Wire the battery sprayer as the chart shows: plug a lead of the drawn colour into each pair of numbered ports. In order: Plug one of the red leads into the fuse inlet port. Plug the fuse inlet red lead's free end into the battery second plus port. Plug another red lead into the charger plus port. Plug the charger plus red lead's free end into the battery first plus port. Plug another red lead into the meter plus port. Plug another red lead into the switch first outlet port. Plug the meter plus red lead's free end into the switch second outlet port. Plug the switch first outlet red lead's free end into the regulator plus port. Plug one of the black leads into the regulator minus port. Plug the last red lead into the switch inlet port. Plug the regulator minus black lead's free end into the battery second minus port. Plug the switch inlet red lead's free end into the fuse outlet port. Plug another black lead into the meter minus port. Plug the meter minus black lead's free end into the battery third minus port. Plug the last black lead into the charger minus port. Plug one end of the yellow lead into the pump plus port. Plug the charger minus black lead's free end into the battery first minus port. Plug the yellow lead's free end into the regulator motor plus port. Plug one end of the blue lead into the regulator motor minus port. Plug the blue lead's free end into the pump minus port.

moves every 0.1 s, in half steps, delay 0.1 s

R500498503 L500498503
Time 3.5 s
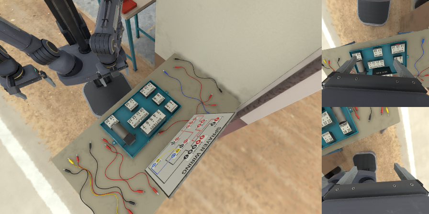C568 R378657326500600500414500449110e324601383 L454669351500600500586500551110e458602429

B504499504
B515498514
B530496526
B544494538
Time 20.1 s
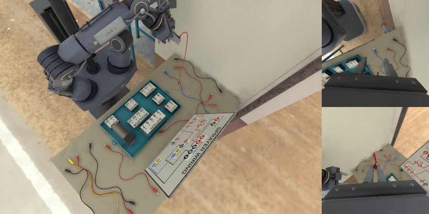C568 R531630379569571514520499402010e427612331 L515684429506598480596500529050e439604458

R589548539
R586556534
R578566529499498498500
R546582508499494498500
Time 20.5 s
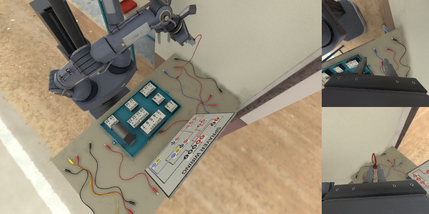C568 R550642387569571515522500402010e444623342 L515684429506598480596500529050e439604458

R507592484501490497500
R472592463501488497500
R448584456502486499500e462494409
R434580452502486499500e456494410
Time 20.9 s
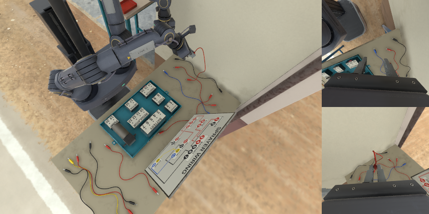C568 R547662382568570521530499404010e440623328 L515684428505598480596501529050e439604458

R432578449500486500500e452496419
R430576450500488500500e453498430
R430578450500488500500e454502434
R429578448500486500500
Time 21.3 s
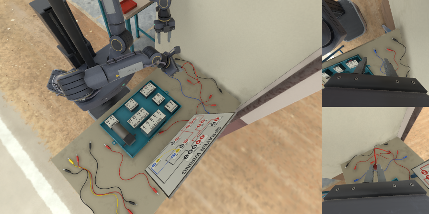C568 R533678371567569527538499408010e430623312 L515684429505598480596501529050e439604458

R430576450500486500500
R430576450500488500500
R430578450500488500500
R430578450500488500500
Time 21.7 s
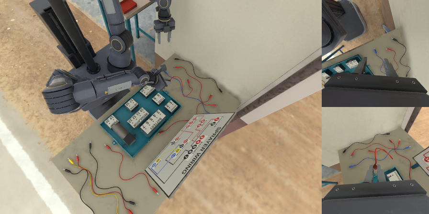C568 R519695360564569533547499412010e421625301 L515684429505598480596501529050e439604458

R434576452500488500500
R445580460500490500500
R460580470500494500500
R475564484
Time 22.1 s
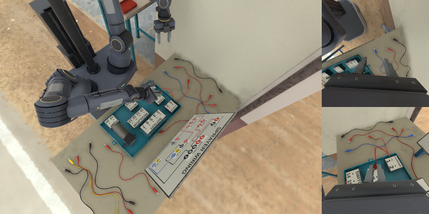C568 R508712351562569538553499415010e416629293 L515684428505598480596501529050e439604458

R484546493
R492524498
R497506499500500500500
R497498499
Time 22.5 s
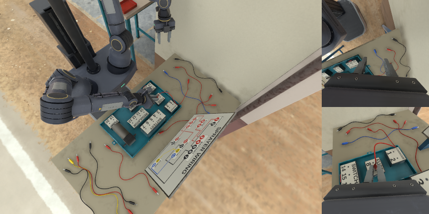C568 R506718351562569538553499415010e419628296 L515684429506598480596500529050e439604458

hold
hold
R498498501502500499500
R498500501
